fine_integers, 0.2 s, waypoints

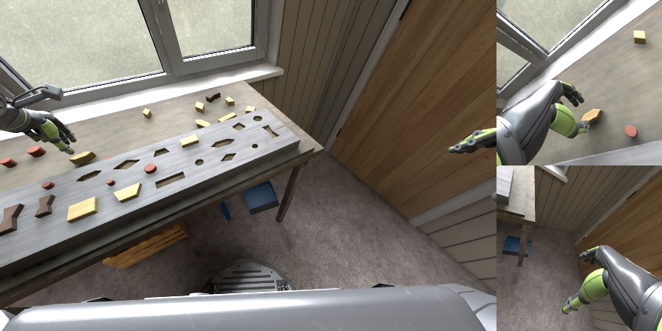R 278 -470 161, 1 0 -100, 99 -16 1, 96, tips 15 -12 123, 21 106 124, 4 106 125, -13 107 122, -28 104 102. L 470 512 83, 0 1 -100, -83 -56 0, 38, tips 14 -20 124, 24 -73 125, 6 -73 125, -10 -40 66, -22 -39 59. Base. Head -2 51. Camera 95 -3 424, 63 -3 -78, -4 -100 0
27772,-46959,16095,23916,20298,145,9600,1495,-1205,12306,2111,10566,12424,395,10634,12532,-1254,10669,12162,-2814,10436,10223,46999,51167,8306,-27732,14646,113,3832,1449,-1983,12435,2381,-7302,12528,600,-7327,12544,-1000,-3997,6577,-2170,-3947,5909,0,0,0,-406,8931

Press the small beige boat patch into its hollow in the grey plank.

27802,-46973,16080,23928,20308,153,9600,1492,-1200,12307,2113,10562,12425,393,10631,12533,-1256,10666,12164,-2815,10434,10224,46819,51233,7226,-27624,15000,43,3841,1463,-1991,12437,2398,-7352,12530,568,-7342,12502,-1002,-4002,6494,-2117,-3933,5817,39,33,3,-406,8931
